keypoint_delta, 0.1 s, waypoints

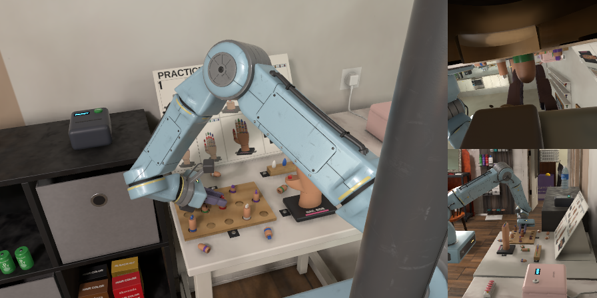R -26 571 709, 83 51 24, -28 1 96, 17. Base. Camera 608, -2 51 86, 100 3 0

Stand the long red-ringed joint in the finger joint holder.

R500499500503500489497501511 B500501500
